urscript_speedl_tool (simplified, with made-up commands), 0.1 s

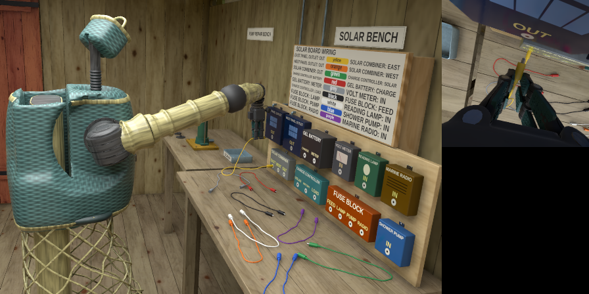R 221 489 2130, 9 100 2, 29 -1 -96, 14. Base. Camera 726, 1 26 97, 100 -5 0

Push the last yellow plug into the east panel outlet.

speedl(in_tool([0.009, -0.004, 0.001, 0.00, 0.00, 0.00]), a=5)
rq_move(255)
set_base([0.000, 0.000, 0.00])
